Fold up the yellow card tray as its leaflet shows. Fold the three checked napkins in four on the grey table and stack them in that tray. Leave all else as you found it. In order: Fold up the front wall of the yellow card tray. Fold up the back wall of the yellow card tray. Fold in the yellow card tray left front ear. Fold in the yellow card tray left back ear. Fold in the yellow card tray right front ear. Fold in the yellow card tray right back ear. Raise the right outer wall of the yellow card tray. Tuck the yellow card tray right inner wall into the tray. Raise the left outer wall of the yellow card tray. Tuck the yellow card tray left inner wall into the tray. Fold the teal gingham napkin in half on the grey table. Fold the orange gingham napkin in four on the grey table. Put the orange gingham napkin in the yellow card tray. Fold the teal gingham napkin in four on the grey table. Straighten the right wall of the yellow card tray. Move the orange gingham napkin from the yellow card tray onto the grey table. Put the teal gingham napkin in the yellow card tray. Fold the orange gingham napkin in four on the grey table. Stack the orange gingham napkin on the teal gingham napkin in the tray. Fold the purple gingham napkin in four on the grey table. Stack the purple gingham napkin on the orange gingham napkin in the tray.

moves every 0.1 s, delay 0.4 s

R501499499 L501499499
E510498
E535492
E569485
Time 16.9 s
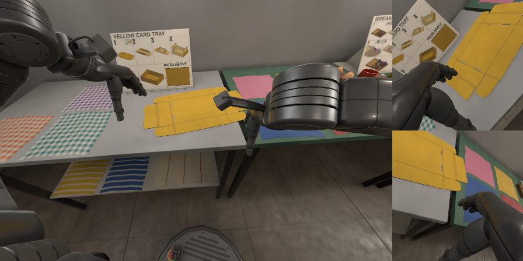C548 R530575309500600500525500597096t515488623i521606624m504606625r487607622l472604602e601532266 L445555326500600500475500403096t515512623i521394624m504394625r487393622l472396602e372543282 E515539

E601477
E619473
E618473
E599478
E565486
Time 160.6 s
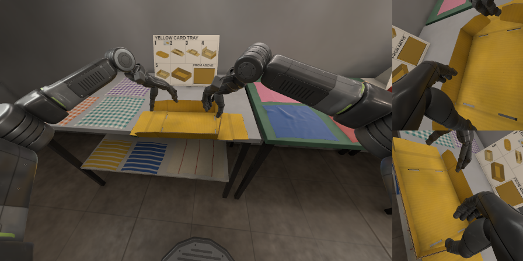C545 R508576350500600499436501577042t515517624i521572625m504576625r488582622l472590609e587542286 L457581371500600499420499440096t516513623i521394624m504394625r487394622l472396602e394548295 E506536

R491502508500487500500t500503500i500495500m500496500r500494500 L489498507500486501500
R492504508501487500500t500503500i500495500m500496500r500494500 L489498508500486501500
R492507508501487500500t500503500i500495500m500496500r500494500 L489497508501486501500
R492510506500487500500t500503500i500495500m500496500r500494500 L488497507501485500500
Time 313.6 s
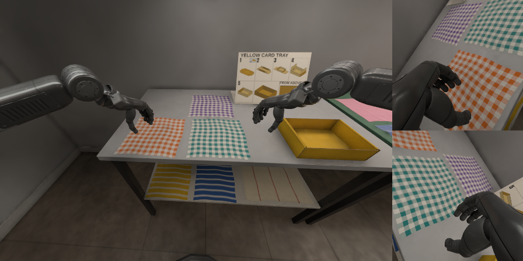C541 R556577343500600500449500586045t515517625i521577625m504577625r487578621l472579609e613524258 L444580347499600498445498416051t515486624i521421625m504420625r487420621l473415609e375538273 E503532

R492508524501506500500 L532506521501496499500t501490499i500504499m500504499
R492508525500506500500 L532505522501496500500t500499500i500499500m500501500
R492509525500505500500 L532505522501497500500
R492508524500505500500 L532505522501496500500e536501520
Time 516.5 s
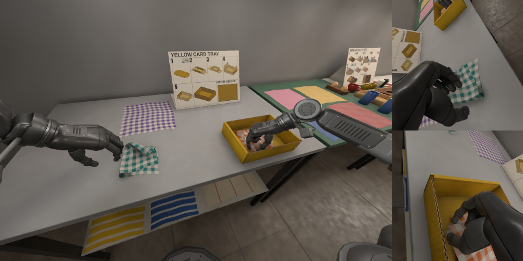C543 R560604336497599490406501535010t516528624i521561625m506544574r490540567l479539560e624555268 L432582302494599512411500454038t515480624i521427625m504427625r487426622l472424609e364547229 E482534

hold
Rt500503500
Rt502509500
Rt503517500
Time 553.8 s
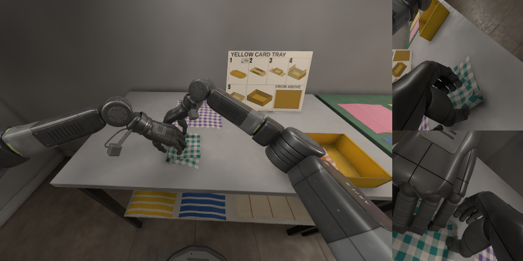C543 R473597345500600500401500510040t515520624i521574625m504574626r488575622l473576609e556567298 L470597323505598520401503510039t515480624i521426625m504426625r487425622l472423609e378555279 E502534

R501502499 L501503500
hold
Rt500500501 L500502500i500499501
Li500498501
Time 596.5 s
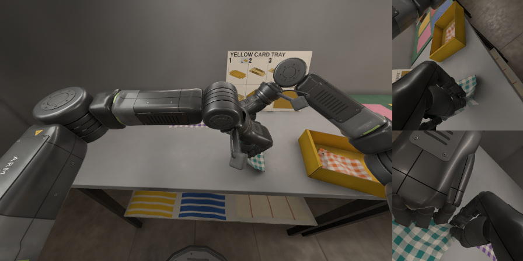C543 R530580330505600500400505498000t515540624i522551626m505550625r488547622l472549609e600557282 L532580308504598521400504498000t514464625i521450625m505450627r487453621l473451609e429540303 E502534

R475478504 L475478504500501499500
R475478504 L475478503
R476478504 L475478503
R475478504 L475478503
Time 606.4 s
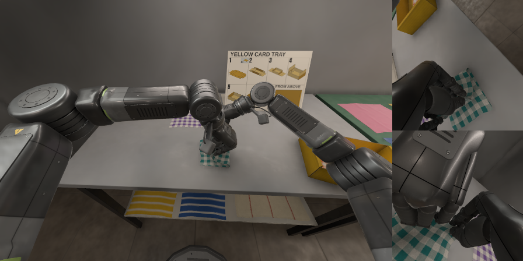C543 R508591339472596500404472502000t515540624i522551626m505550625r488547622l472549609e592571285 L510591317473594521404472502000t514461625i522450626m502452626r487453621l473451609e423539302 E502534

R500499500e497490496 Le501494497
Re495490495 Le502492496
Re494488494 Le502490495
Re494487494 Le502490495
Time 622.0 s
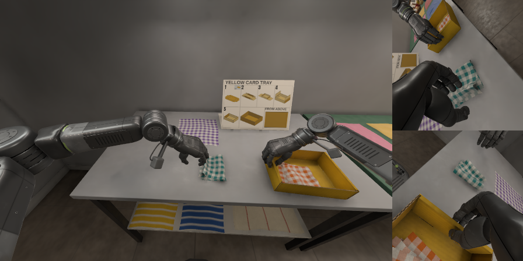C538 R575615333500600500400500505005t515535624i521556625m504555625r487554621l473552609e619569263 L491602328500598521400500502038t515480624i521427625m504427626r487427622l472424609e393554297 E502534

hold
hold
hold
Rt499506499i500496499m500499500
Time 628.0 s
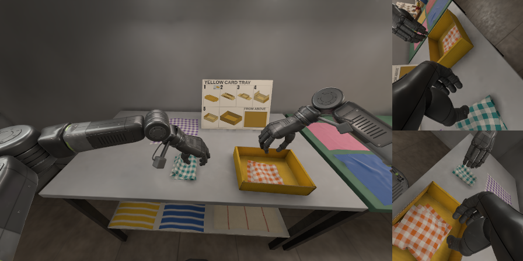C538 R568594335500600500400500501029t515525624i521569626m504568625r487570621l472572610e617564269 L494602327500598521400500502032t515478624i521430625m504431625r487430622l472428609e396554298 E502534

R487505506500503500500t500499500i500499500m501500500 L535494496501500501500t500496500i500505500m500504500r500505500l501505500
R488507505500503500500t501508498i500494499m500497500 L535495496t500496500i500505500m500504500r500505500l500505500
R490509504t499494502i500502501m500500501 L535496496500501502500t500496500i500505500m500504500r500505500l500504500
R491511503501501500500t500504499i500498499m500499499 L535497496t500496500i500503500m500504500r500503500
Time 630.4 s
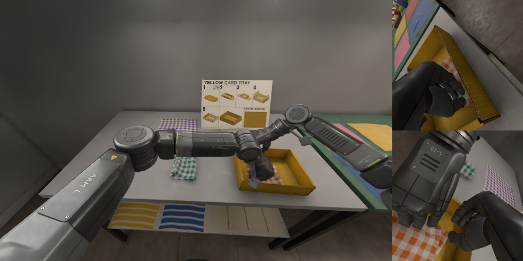C538 R556609342500600500400500509016t515531624i521562625m504562626r487563621l472565610e611570273 L552619321492597522401489509003t515462624i521444625m504444626r488443622l473441609e455562307 E502534

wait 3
L499501499499500498500
L498504500497500494500
L498507500495500491500
L498508500495500490500
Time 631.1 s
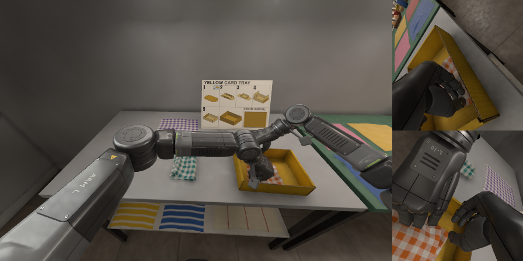C538 R556609342500600500400500509016t515531624i521562625m504562626r487563621l472565610e611570273 L551619320492597522401489509003t515462624i521444625m504444626r488443622l473441609e454562307 E502534

L499508500495500490500
L499508500495500490500
L499506500496500492500
L499504499
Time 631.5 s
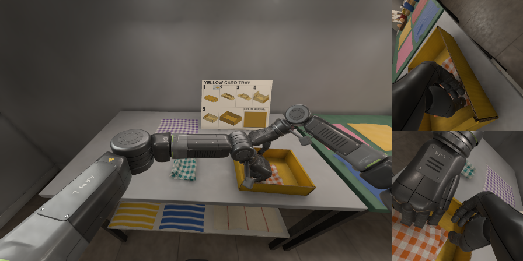C538 R556609342500600500400500509016t515531624i521562625m504562626r487563621l472565610e611570273 L551621321500599517400498509003t515462624i521444625m504444626r488443622l473441609e451565308 E502534

hold
Lt501501500
hold
hold
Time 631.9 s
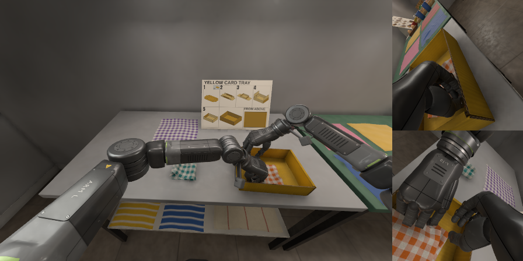C538 R556609342500600500400500509016t515531624i521562625m504562626r487563621l472565610e612570273 L552624321512599511401511509003t515462624i521445625m504444626r488443622l473441609e446573307 E502534

L499501499i500499500
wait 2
L500501499t501507501i500493500m500494500r500494500l500494500
L501501499500500501500t501515501i500485500m500489500r500489500l500492500
L502501498500500502500t501523500i500478499m500487499r500484500l500486500
L502500498t502530499i500481500m500486500r500483500l501486501
L502501499501500502500t502532498i500487500m500485500l500486500
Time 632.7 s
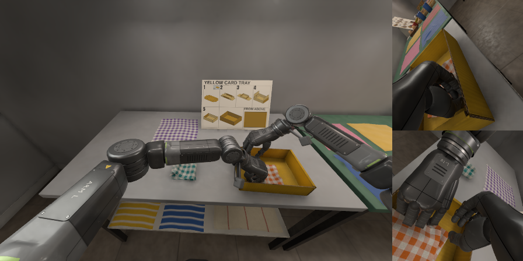C538 R556609342500600500400500509016t515531624i521562625m504562626r487563621l472565610e612570274 L552624321512599511401511509003t515462624i521444625m504444626r488443622l473441609e446573307 E502534

L502501499501500502500t502527497m500488500r500490500l500491500
L502501499t503519498l500493499
L502500499500500502500t500507500
L502500499t499494502
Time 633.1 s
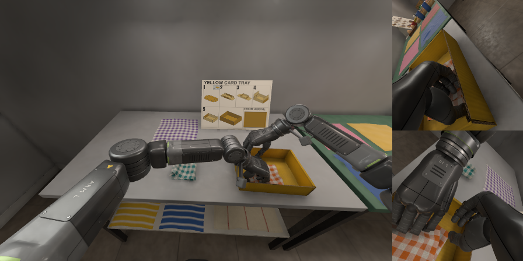C538 R556609342500600500400500509016t515531624i521562625m504562626r487563621l472565610e611570274 L553624321511599511401510509036t515478624i521424625m504430625r487427622l473427610e448573307 E502534

L502500499501500502500t498494503i500501500m500501500r500501500l500501500
L503500499t499481503i500508500m500504500r500506500l500505500
L504500499500500501500t501468499i500516499m500508499r500507500l500506500
L504500499500500501500t502457494i499520497m500511498
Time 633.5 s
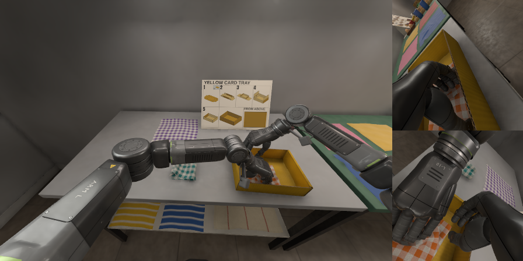C538 R556609342500600500400500509016t515531624i521562625m504562626r487563621l472565610e611570274 L555624320508599511401507509069t517503622i521418625m504419625r487418622l473417609e450572307 E502534

L504500499t503465492i499517496m500511498r500506500l500506500
L503499498501500501500t501482494i500514497m500514498r500510500l500510500
L502499498t499501500i500506500m500511500r500514500l500514500
L502499498500500501500t498513504i500500502m500506501r500513500l500513500
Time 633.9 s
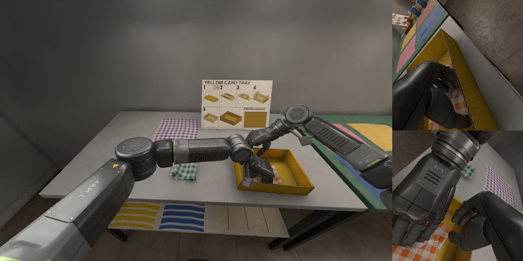C538 R556609342500600500400500509016t515531624i521562625m504562626r487563621l472565610e612570274 L556624321505599512400504509051t515490625i521426625m504422625r487422622l473421609e453571307 E502534

L503500499500500501500t498516505i500497503m500501502r500510500l500510500
L503500499500500501500i501498502m500501501r500507500l500507500
Lt500505502
Li500499501m500503500r500503499l500503500
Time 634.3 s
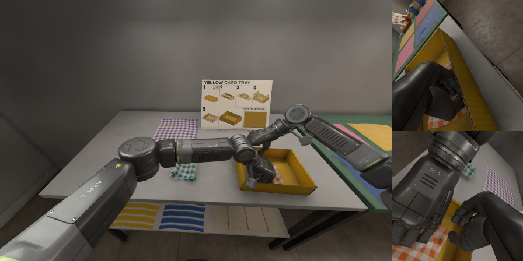C538 R556609342500600500400500509016t515531624i521562625m504562626r487563621l472565610e611570273 L557624320504599512400503509002t517458619i521443622m504438623r487433622l473431609e455571306 E502534

Lr500503499l500502500
Ll500503500
Li500499501r500502500
L500501499t500499500i501497501m500499500r500498501l500499500
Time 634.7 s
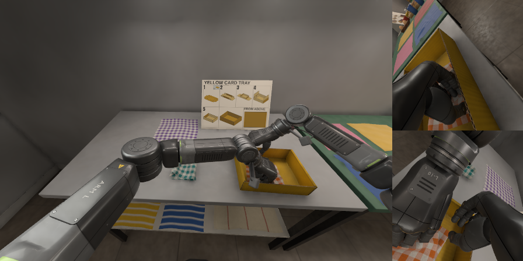C538 R556609342500600500400500509016t515531624i521562625m504562626r487563621l472565610e611570274 L559624320503599512400502509015t515473624i521444624m504440624r487444622l472442609e457571306 E502534

L501500499t500498500i501494501m500497500r500493501l500493500
L503500499501500501500t500497501i500492502m500495501r500492500l500491500
L505500499i500492502r500492500l500493500
L507501498502500500500i500492501l500495500
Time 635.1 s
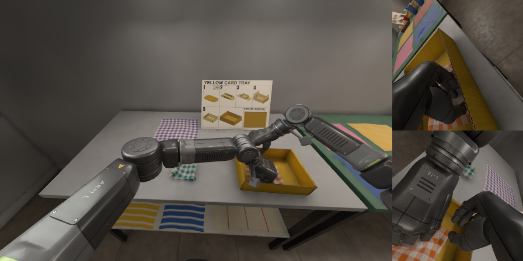C538 R556609342500600500400500509016t515531624i521562625m504562626r487563621l472565610e611570274 L559624320503599512400502509014t515472624i520445624m504442625r487447621l472446609e457571306 E502534

L507501498t500499500i500492501r500497500
L507501498i500492502m500499500
L507501498501500500500t500498499
L507500498i501494502
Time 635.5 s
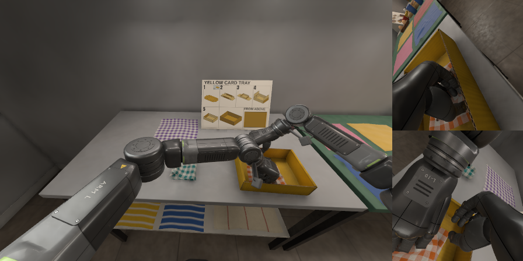C538 R556609342500600500400500509016t515531624i521562625m504562626r487563621l472565610e612570274 L560624320502599513400501509016t515470625i521442625m504438625r487438622l472437609e459570305 E502534

L506501498
L505501498501500501500t500501500
L504501498
hold
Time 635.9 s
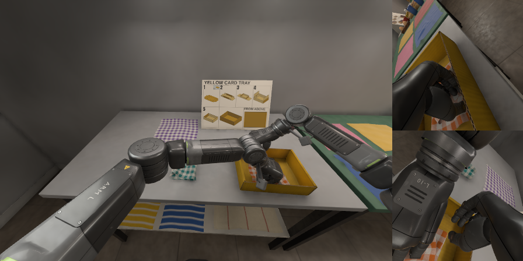C538 R556609342500600500400500509016t515531624i521562625m504562626r487563621l472565610e612570274 L564624320502599514400501509017t515469624i520438625m504437625r487436622l472435609e462570305 E502534

hold
hold
R500501499t500497500i500503500m500503500r500503500l500502500
R502504499t500492500i500508500m500508500r500508500l500508500 L499501499
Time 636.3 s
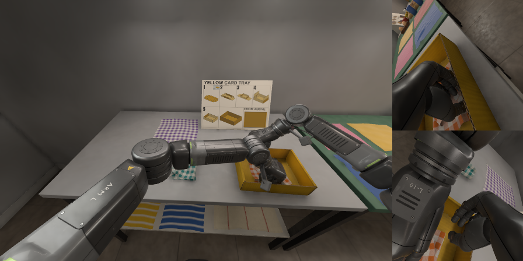C538 R556609342500600500400500509016t515531624i521562625m504562626r487563621l472565610e611570274 L566624320502599515400500509018t515469624i521437625m504437625r487436622l472435609e464570304 E502534

R505508499m500508500
R507511499
R507513498
R507513498
R505510499
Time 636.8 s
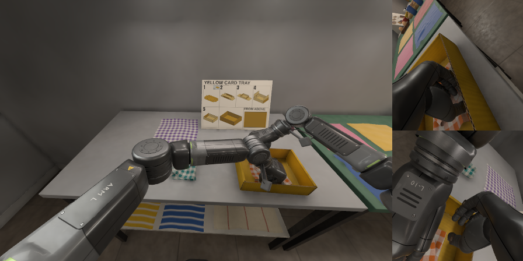C538 R557610342500600501400500509025t515527624i521567625m504567626r487568621l472570610e612571273 L566624320502599515400500509018t515469624i521437625m504437625r487436622l472435609e465570304 E502534

R504507499
hold
R500500499
hold
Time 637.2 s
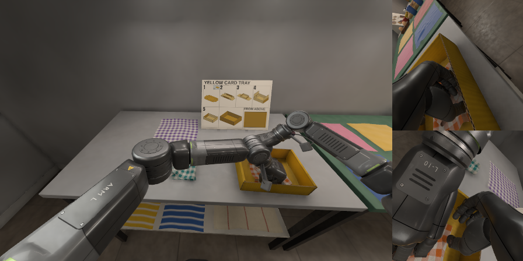C538 R560616341500600500400500509032t515524624i521570625m504570626r487570621l472573610e612573272 L566624320502599515400500509018t515469624i521437625m504437625r487436622l472435609e464570304 E502534

hold
R499501499500499499500t500501500i500499500m500499500r500499500l500499500
R499506500500496499500 Li500495501
R499509500500494500500
R500509500500493500500m500499500
R500508500500494500500
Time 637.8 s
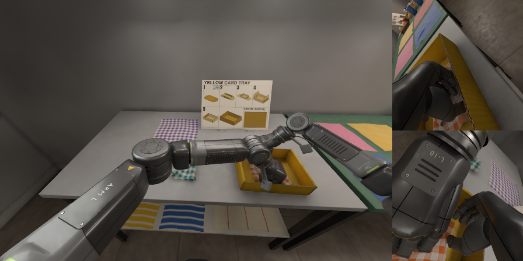C538 R561617341500600500400500509032t515524624i521570625m504570626r487570621l472573610e613573271 L566624320502599515400500509018t515469624i521437625m504437625r487436622l472435609e464570304 E502534

R500509500500494500500
R500508500500495500500 Li501496501
hold
hold
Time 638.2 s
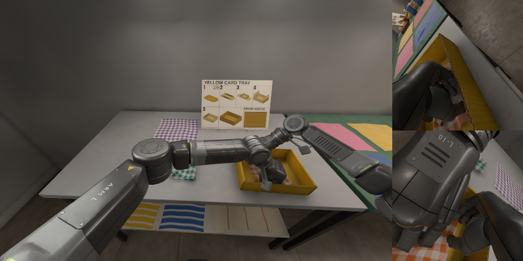C538 R561621342500600500400500501030t515524624i521569625m504569626r487570621l472572610e611575273 L566624319502599515400500509018t515469624i521436625m504437625r487436622l472435609e464570304 E502534

hold
R499499499
R499500500 Li500497501
R499501500
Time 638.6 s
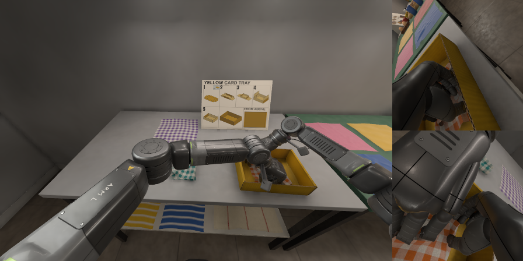C538 R561624342500600500400500495030t515524624i521569625m504569626r487570621l472572610e609576274 L566624320502599515400500509018t515469624i521436625m504437625r487436622l472435609e464570304 E502534

hold
R499499499
Li500497500
hold
R500498499500500501500m500499500r500498500l500498500
R502495499499499507500t501506499i500497499m500498499r500494500l500493500
R504491499499499512500t501511498i500495499m500497499
R505493499t501514497i500493499m500496499
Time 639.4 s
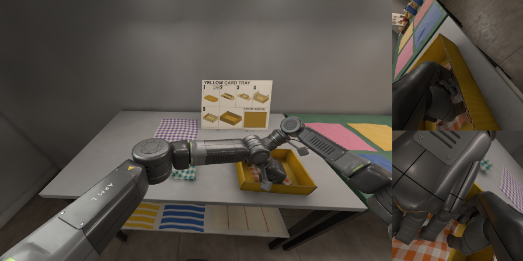C538 R561624342500600500400500495030t515524624i521569625m504569626r487570621l472572610e609576274 L566624320502599515400500509018t515469624i521437625m504437625r487436622l472435609e464570304 E502534

R505497499500500501500t501509498r500498500
Rt500502500i500498500r500497500l500498499 Li501497501
R500499499500500498500t500497501m500499500r500497500l500497500
R499499499t499496501r500497500l500497500
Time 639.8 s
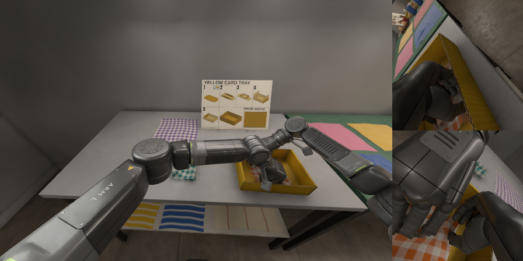C538 R562622342490599499401490494019t516532623i521566624m504566625r487564621l472566610e609577274 L566624319502599515400500509018t515469624i521436625m504437625r487436622l472435609e464570304 E502534

Rt499496501i500501500 Li500498502
Rt500496501i500501501
Rt500497501i500502501m500500501
R499499499500500499500
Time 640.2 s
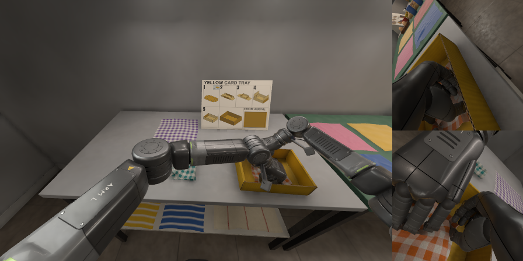C538 R563622342491600499401491494012t516536622i521562624m504564624r487561621l472563609e610577273 L566624319502599515400500509018t515469624i521436625m504437625r487436622l472435609e464570304 E502534

R498501499500500496500r500499500l500499500 Li500497500
R498503499501500494500m500499500
R498504499501500492500
R498504499500500493500t500499500
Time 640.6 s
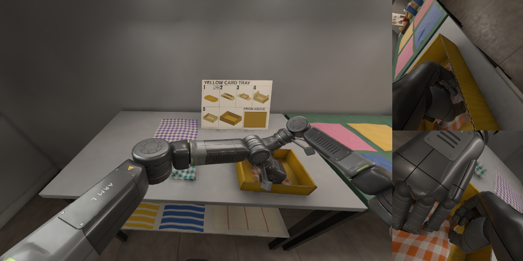C538 R563622342491600499401491494017t515532624i521564625m504564625r487560621l472562609e610577273 L566623320502599515400500509018t515469624i521437626m504437625r487436622l472435609e464570304 E502534

R498503499500500495500
R499502499
R500502499
hold
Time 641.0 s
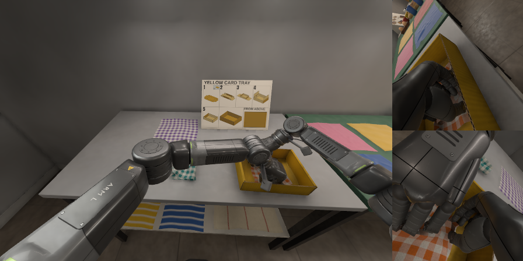C538 R563624342500600500400500495018t515531624i521564625m504563625r487559621l472561609e610577274 L566624319502599515400500509018t515469624i521437625m504437625r487436622l472435609e464570304 E502534

Li501498500
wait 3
Rt500504500i500498500m500499500 Li500498501
Rt501515496i500492498m500496498
Rt503527490i499486496m500492497
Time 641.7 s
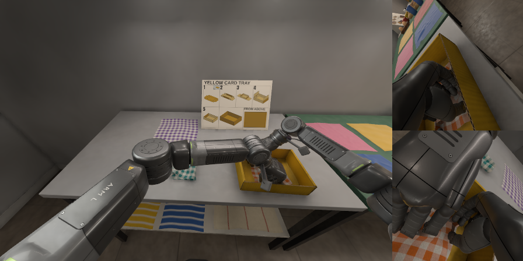C538 R563624342502600500400502494018t515530624i521564625m504563625r487559621l472561609e609576275 L566624320502599515400500509018t515469624i521436625m504437625r487436622l472435609e465570304 E502534

R500501499t504532484i499482493m500490496r500498500l500499500
Rt504524487m500492497l500498500
R500501499t504523488i499485494r500497500l500497500
Rt504523488m501493498
Rt504524487i499484494r500498500l500498500
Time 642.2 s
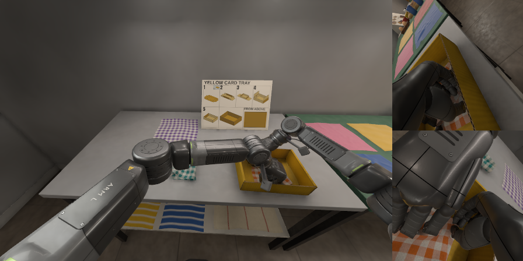C538 R563624342503600500400503494002t516542621i521558624m504559624r487559621l472561609e609576274 L566624320502599515400500509018t515469624i521437625m504437625r487436622l472435609e465570304 E502534

Rt504524487i500483493m501492497r500498500l500498500
Rt504525487i500482493m500492497
R500502499
R500502499r500499500l500499500
Rt504526486i500481493m501491497r500498500l500499500
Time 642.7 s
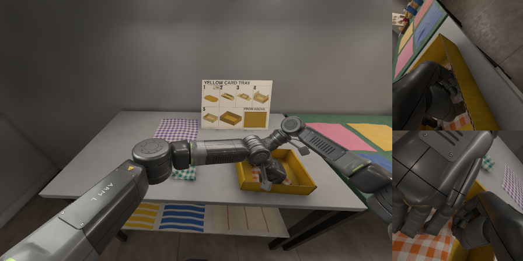C538 R563624342503600500400503494000t515544621i520558624m505556624r487555621l472557609e609576275 L566624320502599515400500509018t515469624i521437625m504437625r487436622l472435609e465570304 E502534

hold
R500502499m501491496l500499500
Rt503527485i496481492m500491496r500499500l500498500 Li500498501
hold
Ri497480492
hold
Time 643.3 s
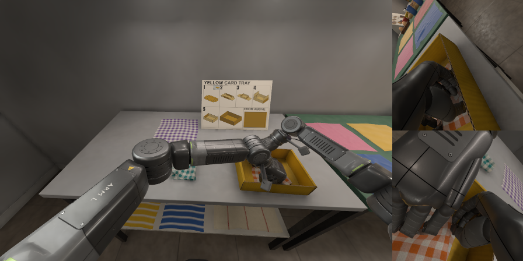C538 R563624342503600500400503495000t517545621i523557625m505555625r487553621l472555609e609576275 L566624320502599515400500509018t515469624i521437625m504437625r487436622l472435609e465570304 E502534

Ri503478491r500499500
Li501498500l500499500
L499499499t500506500i501492500m500494500r500494500l500494500
Rm501492496 L499497499i501491500
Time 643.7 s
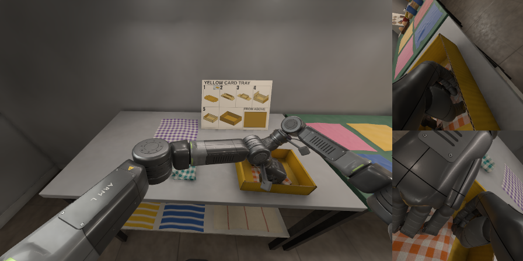C538 R563624342503600500400503494000t515546621i516559625m504554624r487551621l472553609e609576275 L566624320502599515400500509018t515469624i521437626m504437625r487436622l472435609e465570304 E502534

L499493499501500499500i501491500
L498489500i500495500
L495487500500500498500i499501500
L492488500500500498500i499503500
L490491500501500498500i500504500
L488493501i500502500
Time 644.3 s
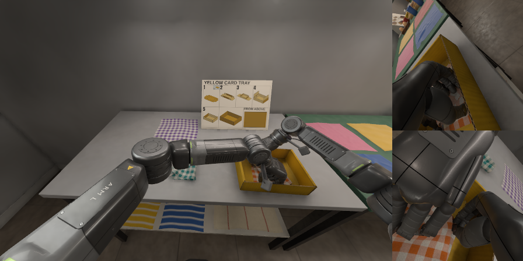C538 R563624342502600500400502494000t515546621i516559625m504554624r487551621l472553609e609576275 L566623319502599516400500509030t515475624i522429626m504431625r487431622l472429609e464569304 E502534

L489495501501500499500
L491496501500500499500
L494498500500500499500
hold
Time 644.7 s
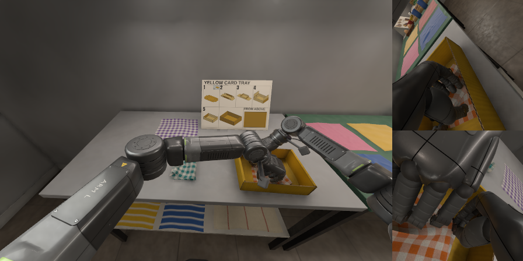C538 R563624342502600500400502494000t515546621i516559625m504554624r487551621l472553609e609576275 L563618320505598517400503509030t515475624i521431625m504431625r487430622l472429609e460568305 E502534

L499499499
hold
hold
L499500500
